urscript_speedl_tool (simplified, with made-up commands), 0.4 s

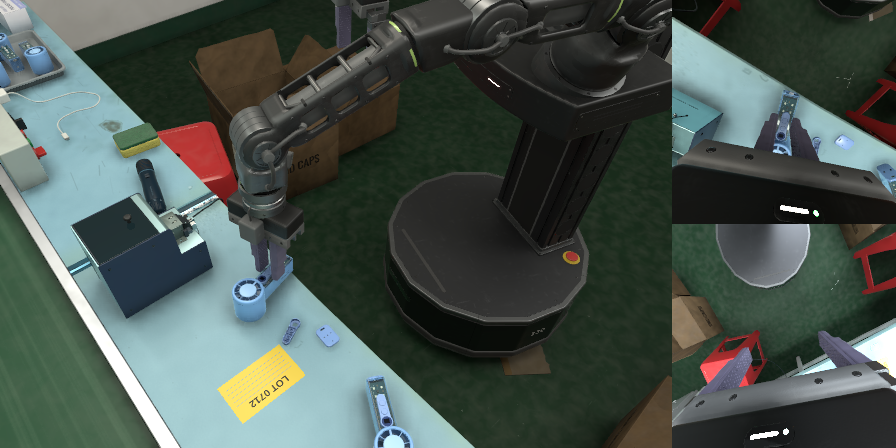R 38 468 810, 0 100 0, 38 0 -92, 110. L -109 694 530, -3 100 -5, 85 0 -53, 22. Camera 746, 0 74 67, 100 0 0

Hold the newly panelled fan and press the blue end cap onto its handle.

right: speedl(in_tool([0.000, 0.000, 0.000, 0.00, 0.00, 0.00]), a=5)
right: rq_move(0)
left: speedl(in_tool([0.000, 0.000, 0.000, 0.00, 0.00, 0.00]), a=5)
left: rq_move(157)
